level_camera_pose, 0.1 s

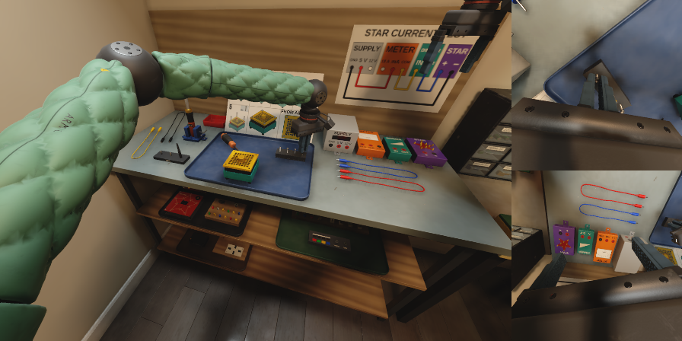R 511 113 582, 0 100 0, -99 0 -11, 110. L 184 408 650, -1 100 1, -90 0 -43, 8. Camera 1260, 0 62 78, 100 0 0
R628528396500600500401500489110 L546602413499600501410500457008

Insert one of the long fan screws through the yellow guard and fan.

L546601413500600501410500457007
